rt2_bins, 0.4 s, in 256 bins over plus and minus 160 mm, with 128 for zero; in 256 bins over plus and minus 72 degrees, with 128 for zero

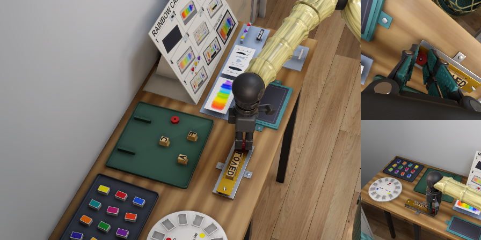R 569 -14 45, 0 0 -100, -43 90 0, 21. Camera 130 1000 1472, 35 -53 -77, -86 -51 -3

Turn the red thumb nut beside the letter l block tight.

0 128 128 128 128 128 49 228
